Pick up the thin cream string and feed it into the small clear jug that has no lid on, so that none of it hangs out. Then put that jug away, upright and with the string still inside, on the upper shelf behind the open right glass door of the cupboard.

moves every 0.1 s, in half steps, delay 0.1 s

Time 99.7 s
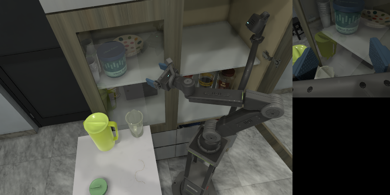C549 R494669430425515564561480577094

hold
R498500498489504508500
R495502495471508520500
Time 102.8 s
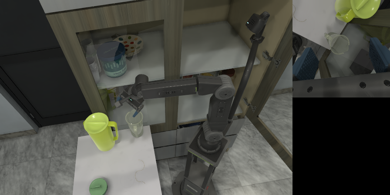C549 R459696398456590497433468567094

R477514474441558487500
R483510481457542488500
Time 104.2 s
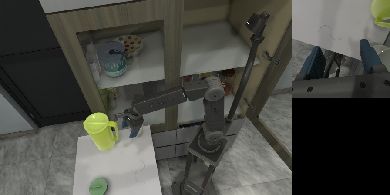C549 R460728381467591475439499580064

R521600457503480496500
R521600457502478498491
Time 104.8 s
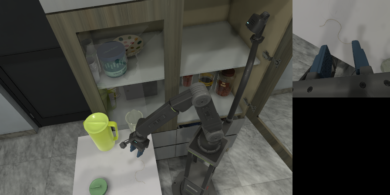C549 R466760368476593471423500564039

R514600474507490495500
R511596479507496495497
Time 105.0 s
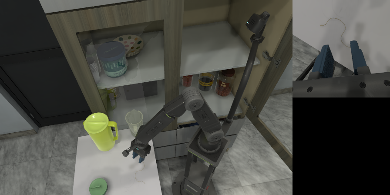C549 R468771365479594472421500561034

R508576485507498495500
R505550493505500497500
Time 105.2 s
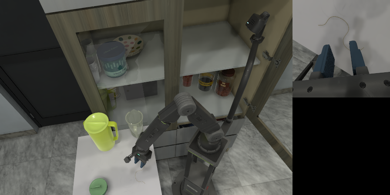C549 R469780363481595475420500560031

R503524496
hold
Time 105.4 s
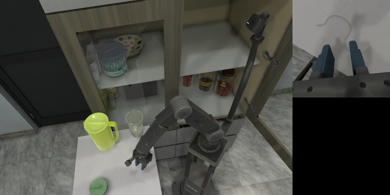C549 R469783363481595475420500561031

R500500500
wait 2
R498516500507500495500
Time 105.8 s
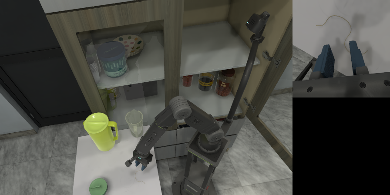C549 R469783363481595475420500561031

R498534502514500490500
R498552502518500487500
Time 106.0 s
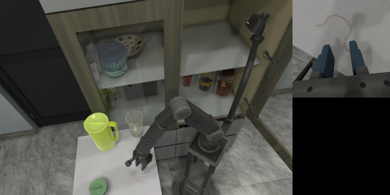C549 R469785363483596478420500561031

R496562501520500485500
R498560502516500488500
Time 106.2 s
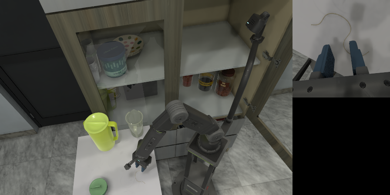C549 R468791363489598485420500561031

R500548500509500493500
R500528500
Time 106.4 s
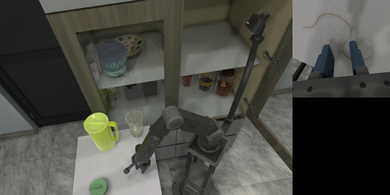C549 R468797363493599490420500561031

R500512500
R500504500
